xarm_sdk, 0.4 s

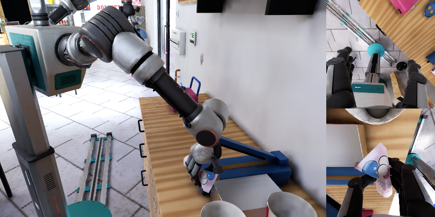R 118 -794 1048, 8 11 -99, -82 57 0, 4, tips 0 -7 143, 23 15 149, 0 15 145, -23 12 147. L 477 -75 1426, 0 0 -100, 0 -100 0, 126, tips 0 76 145, 23 -74 147, 0 -74 147, -23 -74 147. Base. Camera -381 -1055 1536, 69 59 -41, 65 -76 0
right.set_servo_cartesian([117.7, -793.8, 1048.3, 179.9, 7.8, -124.6])
right.set_gripper_position(25)
right.move_thumb(0.0, -6.7, 142.8)
right.move_index(23.0, 15.4, 148.8)
right.move_middle(0.0, 14.7, 144.8)
right.move_ring(-23.0, 12.2, 147.4)
left.set_servo_cartesian([477.2, -75.3, 1425.6, 179.9, -0.1, 0.0])
left.set_gripper_position(850)
left.move_thumb(0.0, 75.7, 144.9)
left.move_index(23.0, -74.0, 146.6)
left.move_middle(0.0, -74.0, 146.6)
left.move_ring(-23.0, -74.0, 146.6)
base.move(0.0, 0.0, 0.0)

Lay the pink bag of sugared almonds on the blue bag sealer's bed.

right.set_servo_cartesian([185.7, -862.5, 1031.3, 180.1, 7.7, -128.9])
right.set_gripper_position(0)
right.move_thumb(0.0, 1.7, 138.2)
right.move_index(23.0, 13.8, 147.8)
right.move_middle(0.0, 3.9, 140.6)
right.move_ring(-23.0, 10.0, 146.2)
left.set_servo_cartesian([478.1, -75.9, 1425.2, 180.0, 0.0, 0.0])
base.move(0.0, 0.1, 0.0)
